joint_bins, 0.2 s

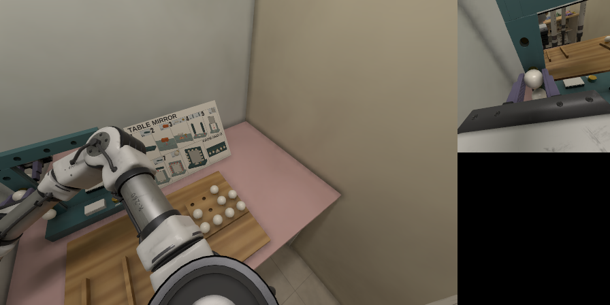R joints -23 102 -114 96 26 -87 -65, 653 555 203, 91 33 -26, 34 -94 -1, 34. Torso joints 669. Base. Head -12 44. Camera 249 -17 664, 70 -14 -70, -20 -98 0

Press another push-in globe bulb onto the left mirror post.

128 128 128 128 128 128 128 0 128 128 128 128 128 128
